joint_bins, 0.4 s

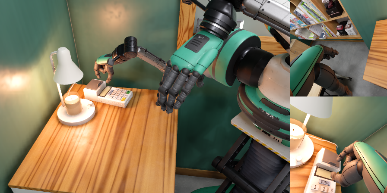R joints -5 43 45 122 14 -99 43, 350 -609 111, 8 -17 -98, 38 -91 18, 18, tips 15 24 124, 15 70 126, 6 43 74, -10 40 66, -21 39 60. L joints 139 10 -84 87 -86 97 -102, 422 -83 377, 0 0 -100, -100 0 0, 96, tips 15 12 123, 21 -106 124, 4 -106 125, -13 -107 122, -28 -104 102. Torso joints 241. Camera 755 223 707, -48 -63 -61, -79 61 -1

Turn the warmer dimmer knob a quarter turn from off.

done
